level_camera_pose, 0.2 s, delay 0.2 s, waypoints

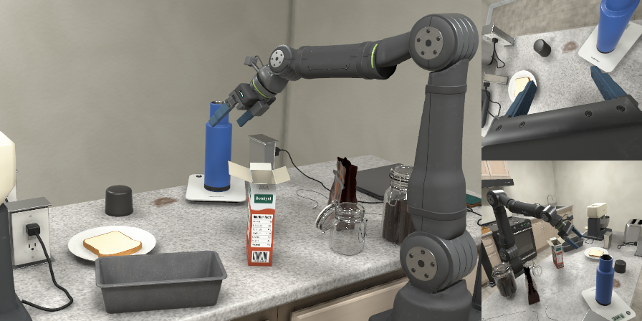R -16 382 1602, -60 72 34, 62 16 77, 101. Camera 1566, 1 29 96, 100 -4 0
R496595651440572534562516577101

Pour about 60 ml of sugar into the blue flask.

R496592627462584539577505563101
